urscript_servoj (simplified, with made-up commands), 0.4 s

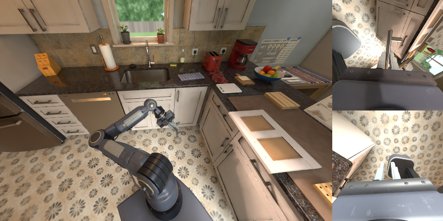R joints 53 10 20 110 -26 52 55, 326 -446 1009, 0 0 -100, -97 -26 0, 18. L joints 116 80 114 117 126 -79 -119, 308 373 1022, 42 -59 -69, 69 -28 67, 11. Torso joints 580. Base. Head 55 45. Camera 16 66 1597, 41 58 -70, 82 -57 0
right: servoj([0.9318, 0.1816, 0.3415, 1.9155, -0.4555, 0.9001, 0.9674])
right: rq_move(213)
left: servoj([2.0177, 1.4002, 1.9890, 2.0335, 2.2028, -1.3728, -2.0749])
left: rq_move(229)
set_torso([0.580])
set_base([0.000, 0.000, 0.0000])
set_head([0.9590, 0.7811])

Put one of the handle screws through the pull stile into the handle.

right: servoj([0.9313, 0.1812, 0.3416, 1.9163, -0.4561, 0.8993, 0.9685])
left: servoj([2.0165, 1.3999, 1.9887, 2.0320, 2.2034, -1.3735, -2.0755])
left: rq_move(255)
set_base([0.024, -0.093, 0.2234])
